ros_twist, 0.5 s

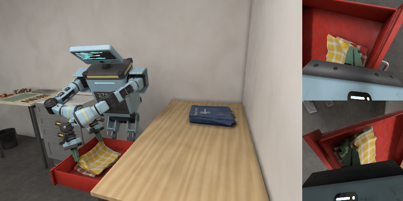R 352 23 791, 10 35 -93, 8 93 36, 2. L 595 1 794, 22 34 -91, -3 -93 -36, 2. Base. Camera 1434 734 1448, -92 -26 -29, -26 96 -5

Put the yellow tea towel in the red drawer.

right_twist: {linear: {x: -0.002, y: -0.024, z: -0.038}, angular: {x: -0.25, y: 0.02, z: -0.02}}
right_gripper: {position: 0.001}
left_twist: {linear: {x: -0.002, y: -0.024, z: -0.037}, angular: {x: -0.24, y: 0.02, z: -0.06}}
left_gripper: {position: 0.000}
cmd_vel: {linear: {x: 0.000, y: 0.000}, angular: {z: 0.000}}
